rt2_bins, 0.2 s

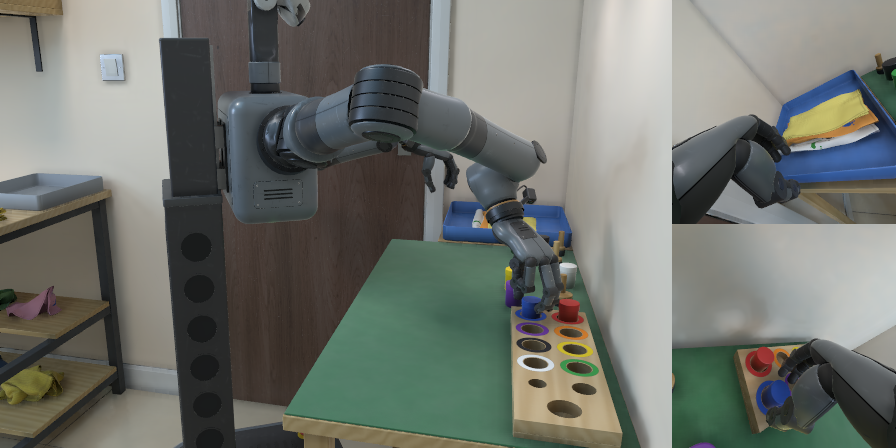R 429 -430 819, 0 0 -100, 16 -99 0, 46, tips 17 16 124, 26 78 125, 6 78 124, -13 40 66. L 571 244 876, 17 -1 -99, -99 4 -17, 37, tips 17 -20 124, 26 -73 125, 6 -73 125, -15 -73 121. Base. Camera -157 -1297 1220, 26 93 -26, 96 -27 -1

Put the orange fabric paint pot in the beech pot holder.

0 128 128 136 128 128 128 132 128 128 128 128 128 128 128 128 128 128 128 128 128 128 128 128 128 128 157 128 128 128 128 128 128 128 128 128 128 128 128 128 128 128
